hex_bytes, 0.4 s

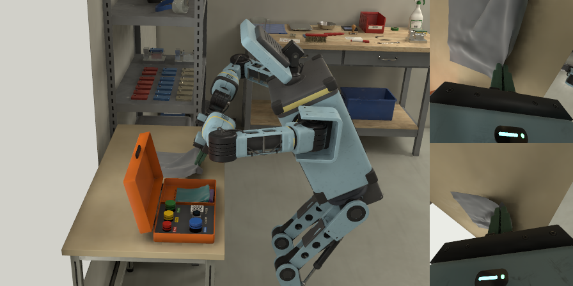R -38 1001 2187, -38 87 -31, 92 40 -1, 2. L -42 1005 2015, -40 90 13, 91 41 -1, 2. Base. Camera 1052, 1 41 91, 100 -3 0

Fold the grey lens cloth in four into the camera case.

80996381A8218037FDFB27F895F82C823801807FBA800800800
